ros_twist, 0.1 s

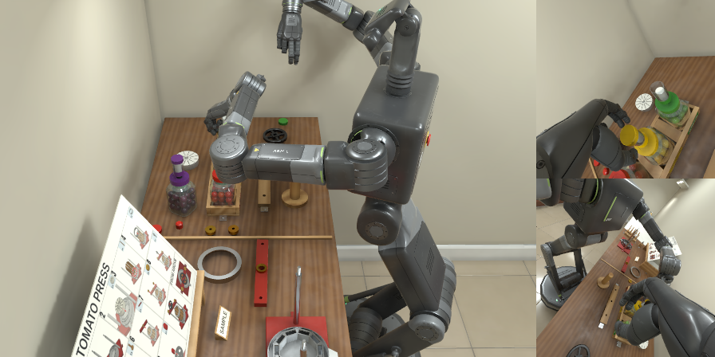R 370 -315 373, 2 0 -100, -29 96 0, 26, tips 15 26 124, 23 67 125, 7 67 125, -10 40 65, -21 39 59. L 510 -57 209, 1 2 -100, -100 9 0, 45, tips 13 -17 124, 23 -77 125, 6 -77 125, -10 -41 62, -21 -39 56. Base. Camera -139 1238 1191, 28 -73 -63, -93 -36 0

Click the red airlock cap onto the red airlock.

right_twist: {linear: {x: 0.000, y: 0.000, z: 0.000}, angular: {x: 0.00, y: 0.00, z: 0.00}}
right_gripper: {position: 0.027}
right_thumb: {thumb_x: 0.000, thumb_y: 0.000, thumb_z: 0.000}
right_index: {index_x: 0.000, index_y: 0.000, index_z: 0.000}
right_middle: {middle_x: 0.000, middle_y: 0.000, middle_z: 0.000}
right_ring: {ring_x: 0.000, ring_y: 0.000, ring_z: 0.000}
right_little: {little_x: 0.000, little_y: 0.000, little_z: 0.000}
left_twist: {linear: {x: 0.008, y: 0.012, z: 0.119}, angular: {x: 0.00, y: 0.00, z: 0.00}}
left_gripper: {position: 0.046}
left_thumb: {thumb_x: 0.000, thumb_y: 0.000, thumb_z: 0.000}
left_index: {index_x: 0.000, index_y: 0.000, index_z: 0.000}
left_middle: {middle_x: 0.000, middle_y: 0.000, middle_z: 0.000}
left_ring: {ring_x: 0.000, ring_y: 0.000, ring_z: 0.000}
left_little: {little_x: 0.000, little_y: 0.000, little_z: 0.000}
cmd_vel: {linear: {x: 0.000, y: 0.000}, angular: {z: 0.00}}
